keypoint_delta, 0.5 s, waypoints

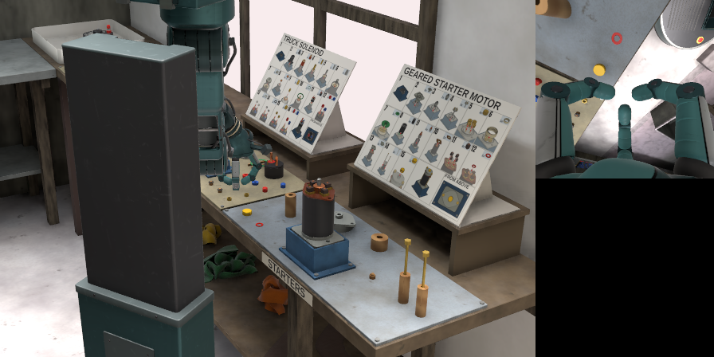R -84 848 1884, 0 100 -2, -86 -1 -52, 25, tips 0 -23 135, 17 10 135, -17 10 135. Base. Camera 951, 0 40 92, 100 0 0

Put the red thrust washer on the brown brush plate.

R557565479504500507497501502t500501501i502501501m498501501 B500500500
